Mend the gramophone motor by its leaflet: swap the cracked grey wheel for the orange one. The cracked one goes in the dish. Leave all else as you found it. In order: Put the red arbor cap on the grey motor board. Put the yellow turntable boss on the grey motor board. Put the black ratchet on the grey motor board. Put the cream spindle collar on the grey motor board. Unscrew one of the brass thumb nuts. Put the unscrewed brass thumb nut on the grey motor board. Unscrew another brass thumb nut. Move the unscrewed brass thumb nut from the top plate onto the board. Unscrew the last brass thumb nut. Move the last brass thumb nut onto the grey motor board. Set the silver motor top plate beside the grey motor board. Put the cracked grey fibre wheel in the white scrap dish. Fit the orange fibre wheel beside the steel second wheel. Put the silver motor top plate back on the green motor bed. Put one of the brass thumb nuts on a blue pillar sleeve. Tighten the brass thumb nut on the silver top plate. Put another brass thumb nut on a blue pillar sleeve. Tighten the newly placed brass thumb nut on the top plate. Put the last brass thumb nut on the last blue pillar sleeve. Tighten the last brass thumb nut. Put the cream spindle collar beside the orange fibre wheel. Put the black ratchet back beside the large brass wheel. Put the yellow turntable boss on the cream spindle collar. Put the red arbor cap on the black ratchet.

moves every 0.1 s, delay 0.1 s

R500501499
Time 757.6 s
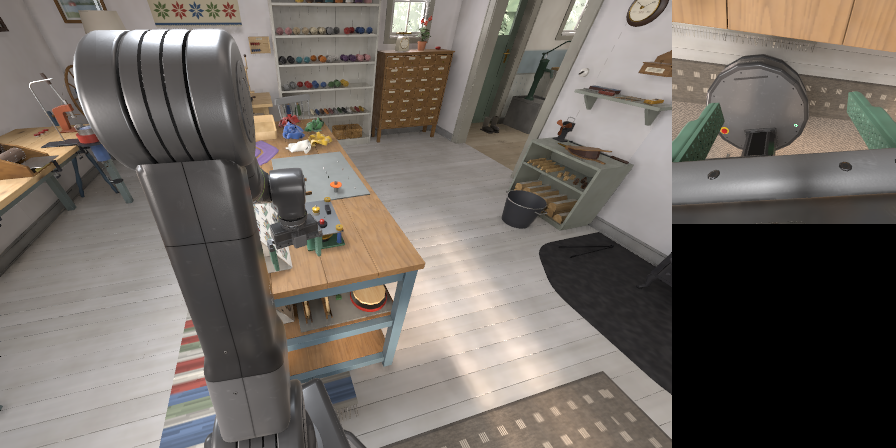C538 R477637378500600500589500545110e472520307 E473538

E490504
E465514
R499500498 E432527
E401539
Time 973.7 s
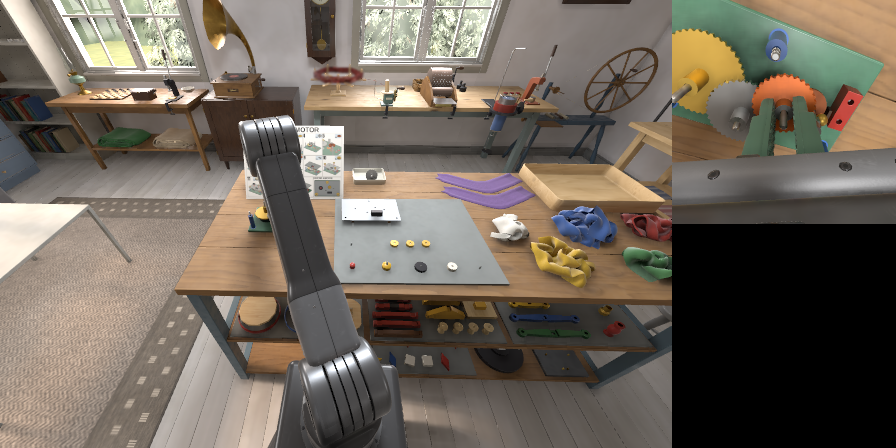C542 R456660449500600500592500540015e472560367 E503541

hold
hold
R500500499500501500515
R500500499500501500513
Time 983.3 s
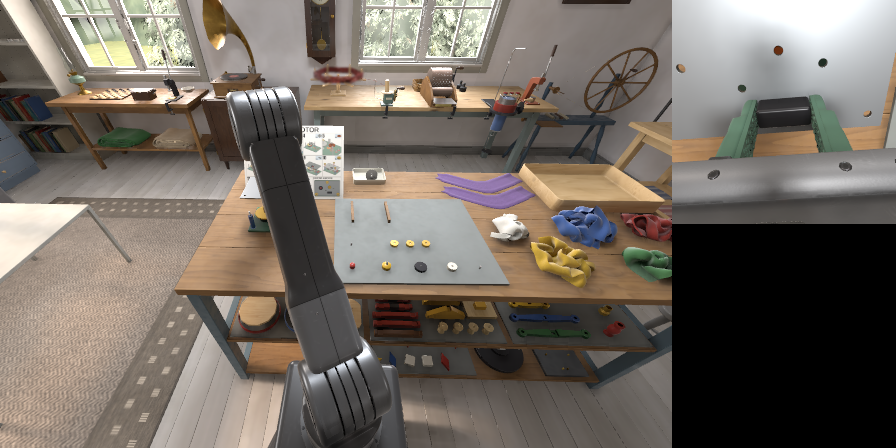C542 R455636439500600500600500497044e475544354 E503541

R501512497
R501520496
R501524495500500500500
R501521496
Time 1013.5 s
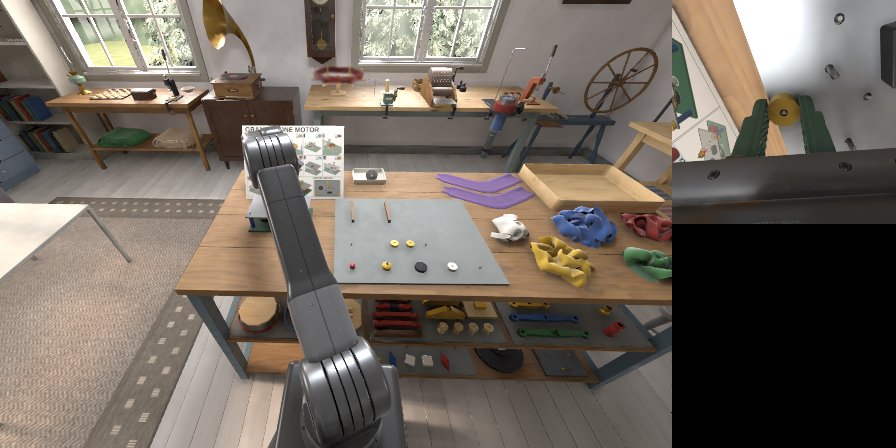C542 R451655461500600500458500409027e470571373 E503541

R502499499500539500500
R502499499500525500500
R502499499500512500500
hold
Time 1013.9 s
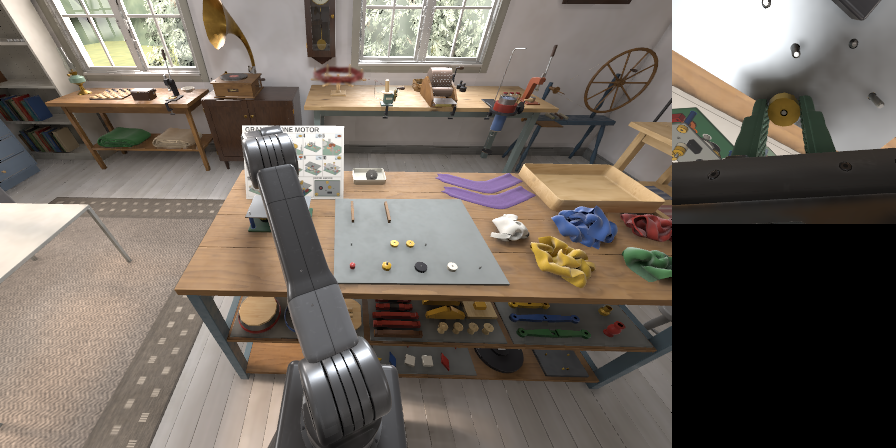C542 R451655461500600500419500441027e470571373 E503541

hold
R502499499500499500514
R502499499500499500508
hold
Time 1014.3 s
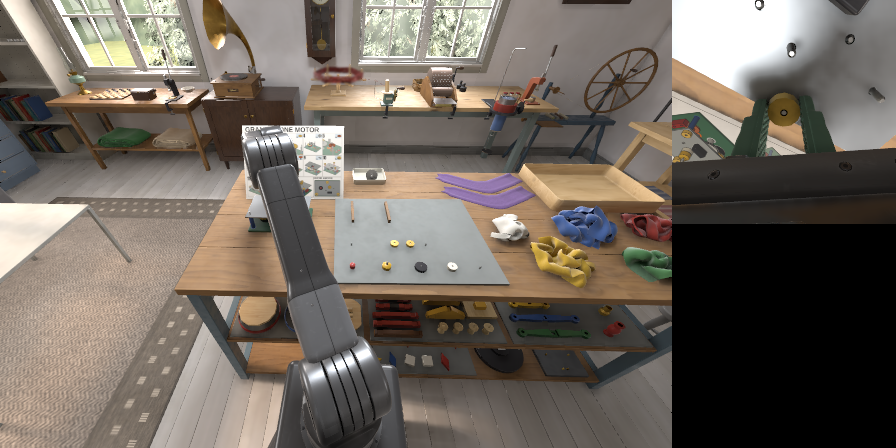C542 R451655461500600500419500442028e470571373 E503541

hold
hold
hold
R500499498500498500500
R501499499500488500500
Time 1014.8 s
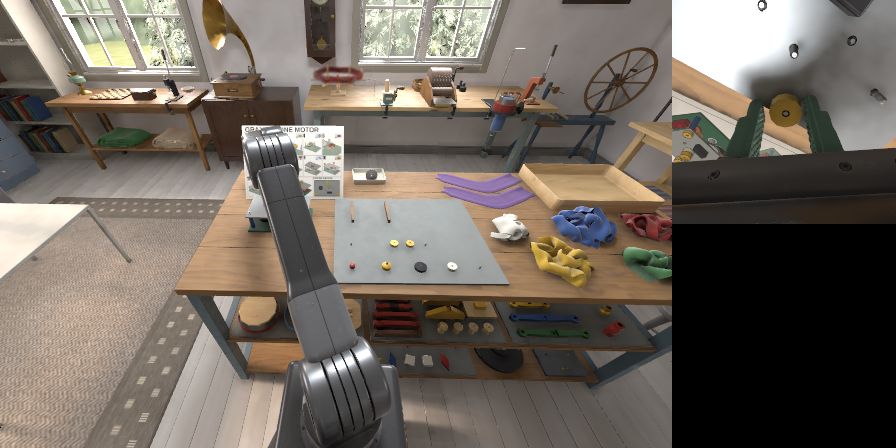C542 R451655461500600500419500442035e470571373 E503541

R501499499500476500500
R501499499500461500500
R501499499500449500500
R501499499500444500500
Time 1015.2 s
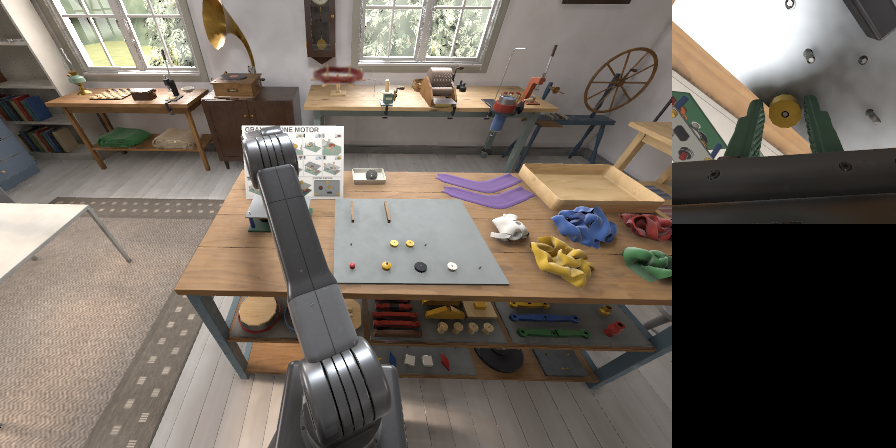C542 R451655461500600500451500413035e470571373 E503541

R501499499500443500500
R501498499500442500500
R500498499500442500500
R500499499500443500500
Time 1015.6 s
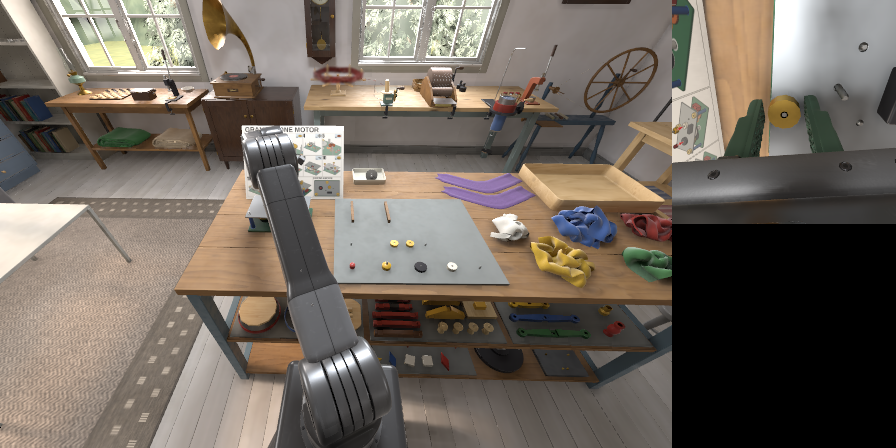C542 R451655461500600500534500406035e470571373 E503541

R501499499500443500500
R501499499500443500500
R501499499500443500500
R501499499500442500500
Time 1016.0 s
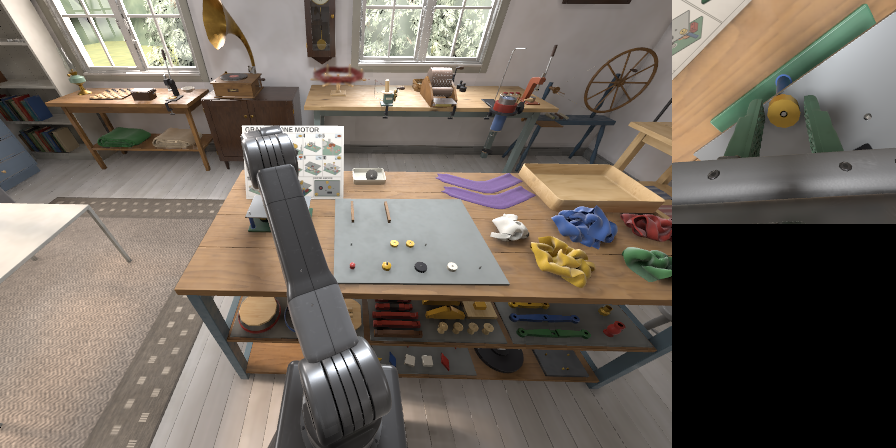C542 R451655461500600500593500462035e469571373 E503541

R501499499500442500500
R501499499500443500500
R501499499500443500500
R501499499500443500500
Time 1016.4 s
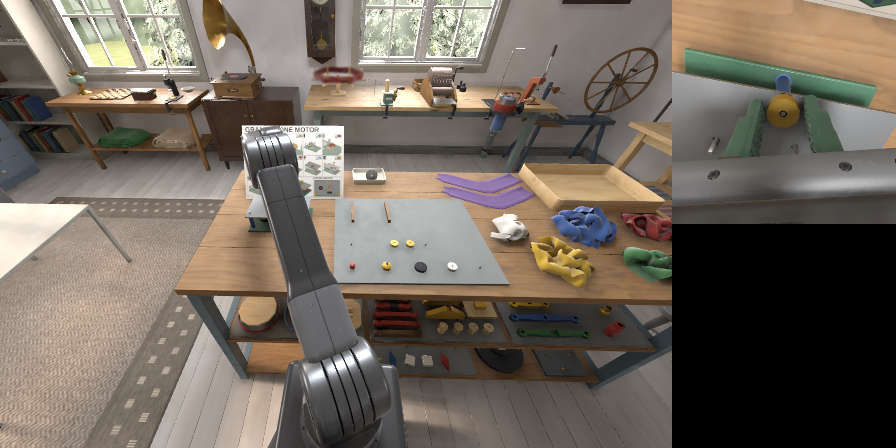C542 R451655461500600500589500545035e470571373 E503541

R501499499500443500500
R501499499500442500500
R501499499500442500500
R501499499500443500500
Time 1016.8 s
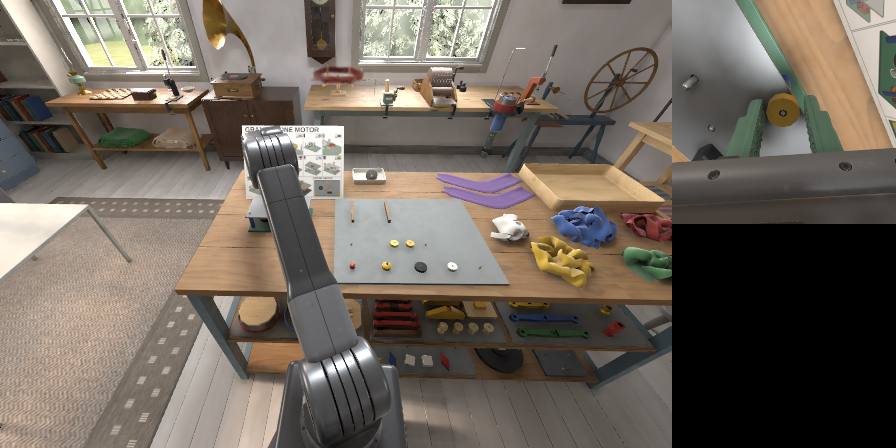C542 R451655461500600500525500597035e470571373 E503541

R501499499500443500500
R501499499500443500500
R501498499500445500500
R500498499500454500500
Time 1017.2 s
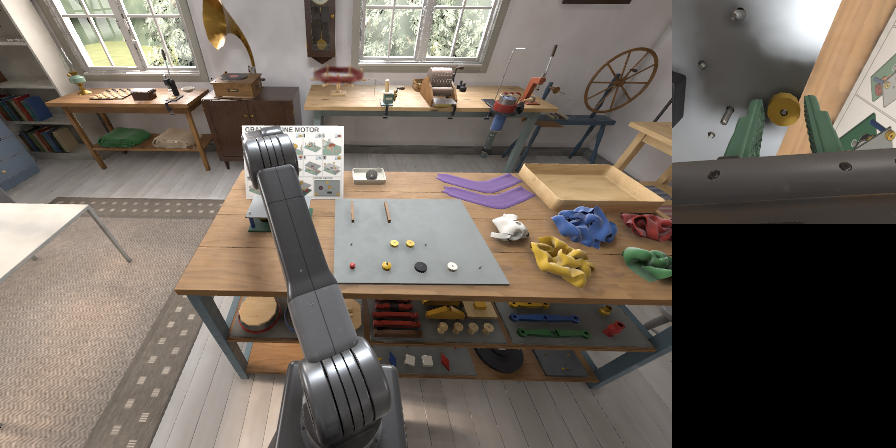C542 R451655461500600500444500583035e470571373 E503541

R500499499500467500465
R501500498500482500500
hold
R501498499
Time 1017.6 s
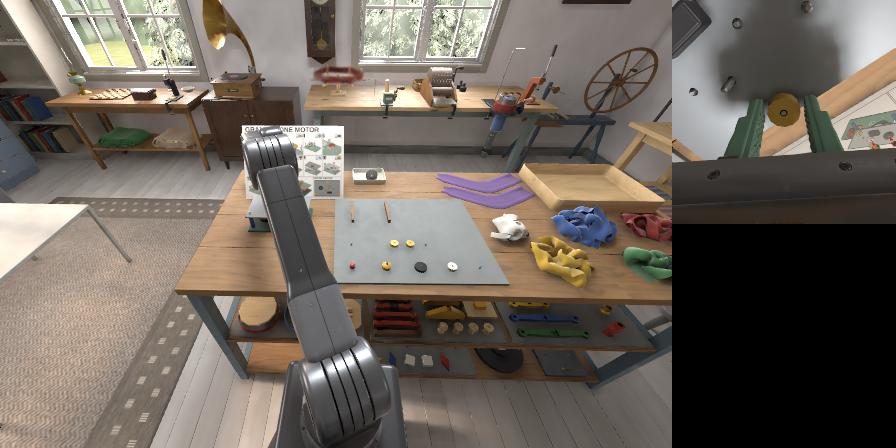C542 R451655461501600500416501554035e469571373 E503541

hold
hold
R501498499500502500500
R501498499500512500500
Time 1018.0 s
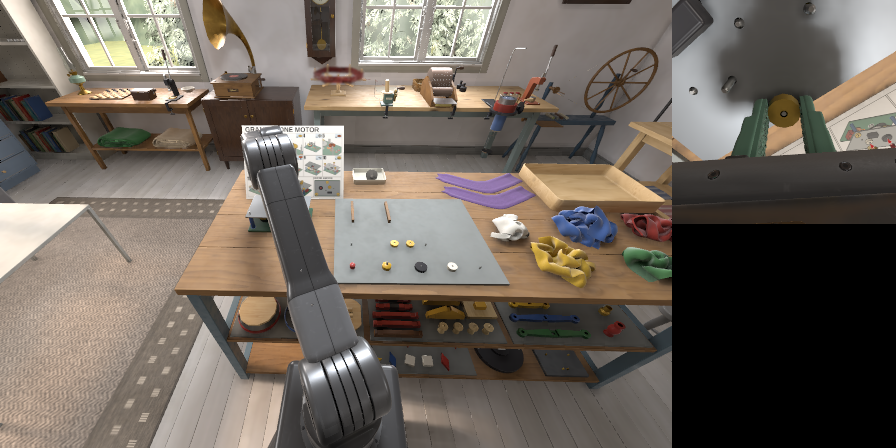C542 R451655461500600500416501555026e470571373 E503541

R501498499500524500500
R501498499501539500500
R501498499501551500500
R501498499500556500500
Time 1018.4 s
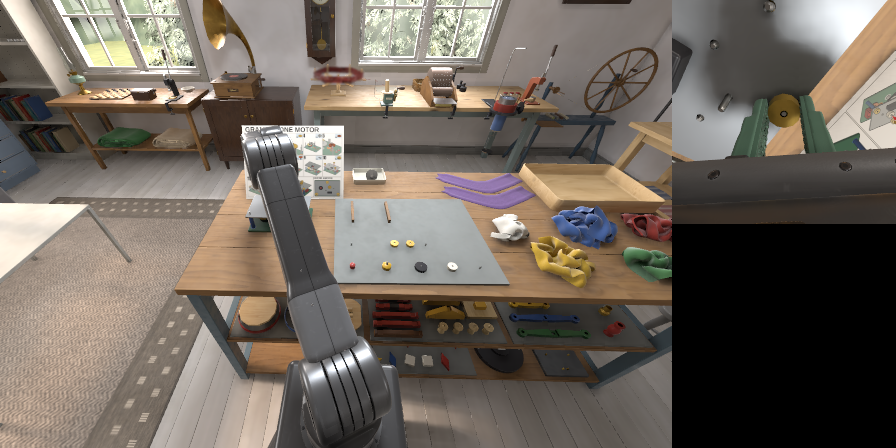C542 R451655461500600500456500590026e470571373 E503541

R502498499500557500500
R502498499500558500500
R502498499500558500500
R501498499500557500500
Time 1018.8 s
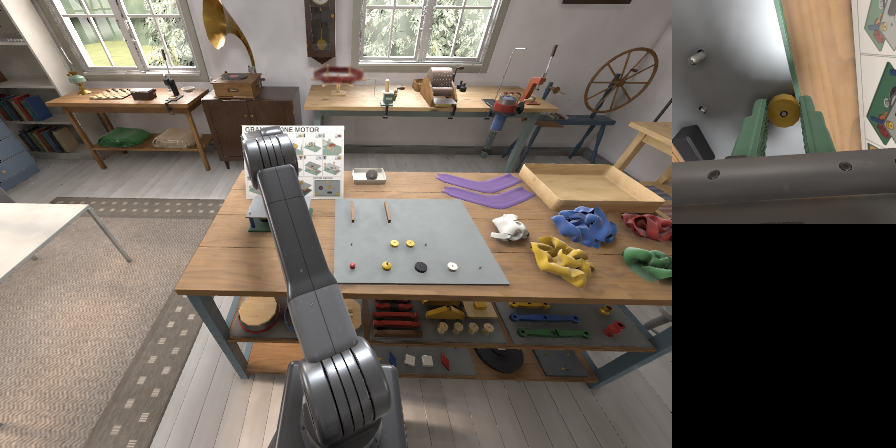C542 R451655461500600500538500592026e470571373 E503541

R501498499500557500500
R501498499500557500500
R501498499500558500500
R502498499500558500500
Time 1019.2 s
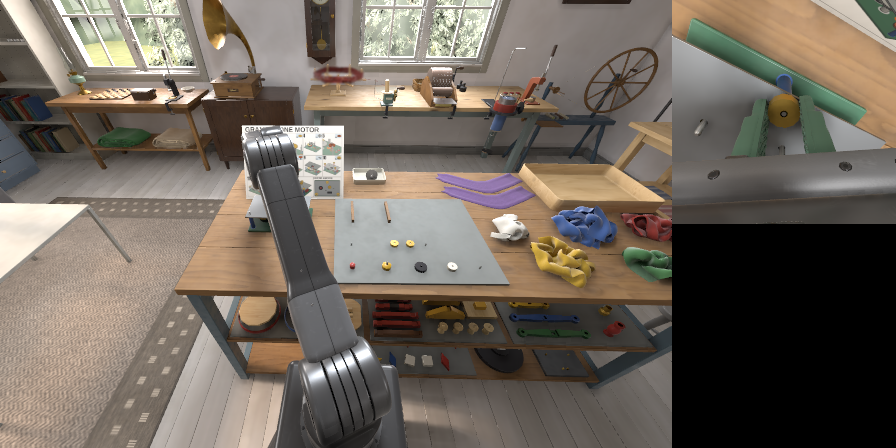C542 R451656461500600500595500532026e470571373 E503541

R502498499500557500500
R502498499500557500500
R501498499500558500500
R501498499500558500500
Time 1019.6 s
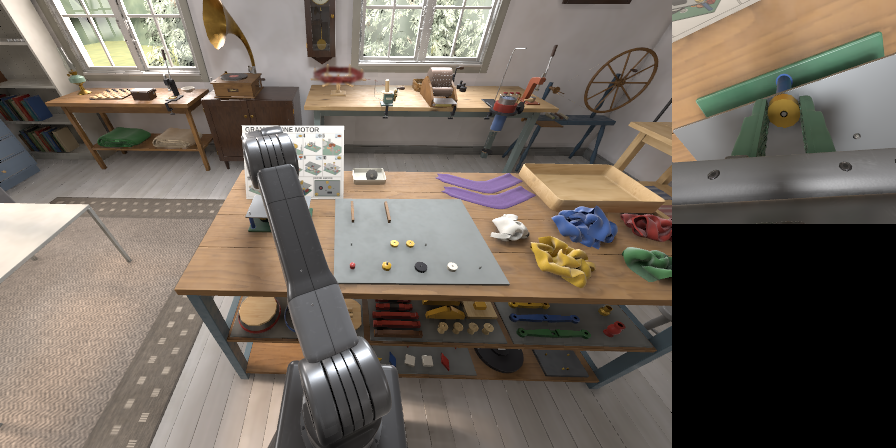C542 R451656461500600500587500450026e470571373 E503541

R501498499500557500500
R502498499500557500500
R502498499500557500500
R502498499500558500500
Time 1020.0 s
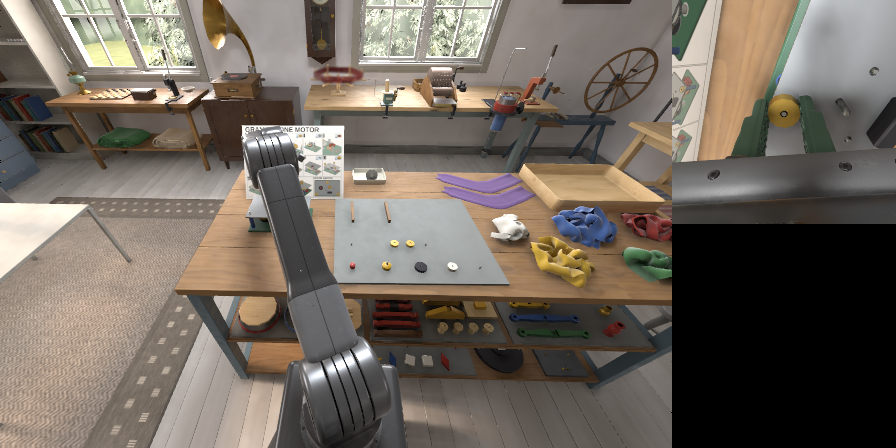C542 R451656461500600500521501402026e470570373 E503541

R502498499499558500500
R502498499499557500500
R502498499500555500500
R501498499500546500500
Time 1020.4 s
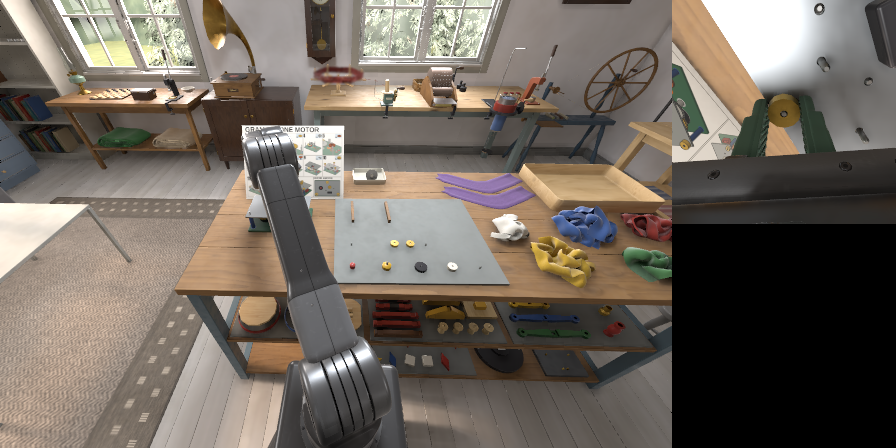C542 R451656461500600500441500419026e470570373 E503541

R501498499500533500500
R502498499500518500500
hold
hold
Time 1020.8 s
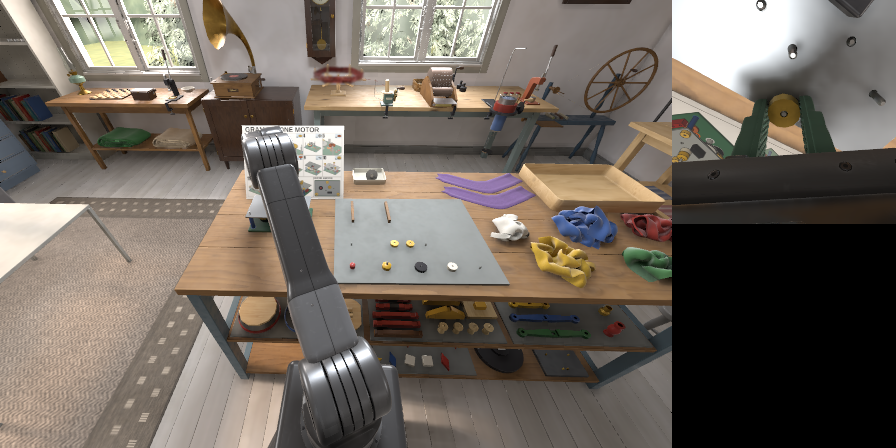C542 R451656461500600500419500442026e470570373 E503541

hold
R502498499500500500514
R502498499500500500509
hold
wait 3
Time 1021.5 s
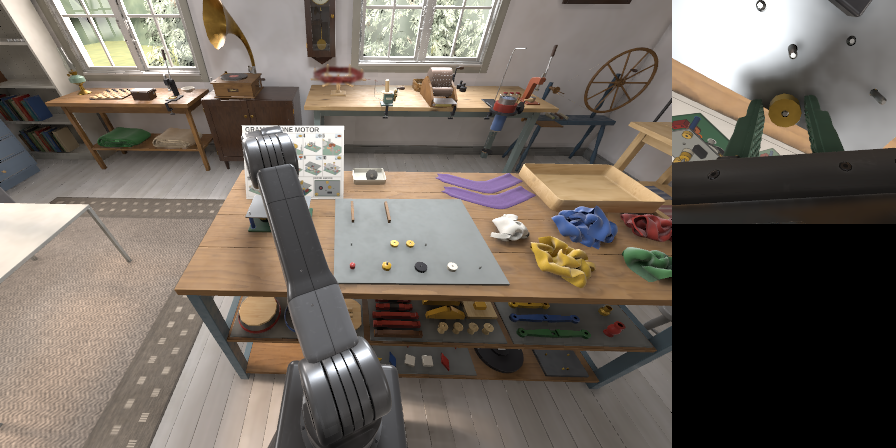C542 R451655461500600500419500442035e470570373 E503541

R500500499500493500500
R500500499500482500500
R500499499500468500500
R501499499500454500500
